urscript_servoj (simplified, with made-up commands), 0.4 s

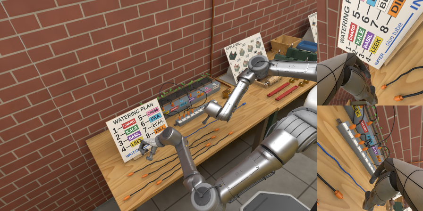R joints 93 3 -104 86 67 -102 104, 582 81 117, -10 -55 -83, 98 -19 1, 11, tips 16 31 122, 18 71 124, 7 47 80, -11 43 71. L joints 9 60 -19 104 8 -72 32, 589 613 121, -2 57 -82, -98 -16 -9, 12, tips 16 -31 122, 18 -70 123, 7 -47 80, -11 -44 71. Torso joints 762. Base. Camera -110 857 1003, 70 -38 -60, -55 -83 -12
right: servoj([1.6198, 0.0485, -1.8126, 1.4955, 1.1616, -1.7769, 1.8238])
right: rq_move(227)
right: set_thumb([0.016, 0.031, 0.122])
right: set_index([0.018, 0.071, 0.124])
right: set_middle([0.007, 0.047, 0.080])
right: set_ring([-0.011, 0.043, 0.071])
left: servoj([0.1644, 1.0460, -0.3323, 1.8160, 0.1353, -1.2623, 0.5612])
left: rq_move(226)
left: set_thumb([0.016, -0.031, 0.122])
left: set_index([0.018, -0.070, 0.123])
left: set_middle([0.007, -0.047, 0.080])
left: set_ring([-0.011, -0.044, 0.071])
set_torso([0.762])
set_base([0.000, 0.000, 0.0000])

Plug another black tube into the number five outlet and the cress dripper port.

right: servoj([1.5116, -0.0538, -1.8540, 1.3777, 1.1124, -1.8581, 1.7551])
left: servoj([0.0802, 1.0722, -0.3847, 1.7354, 0.0698, -1.1205, 0.4898])
left: set_thumb([0.016, -0.030, 0.122])
left: set_middle([0.007, -0.047, 0.081])
set_torso([0.763])
set_base([0.000, 0.000, 0.0002])
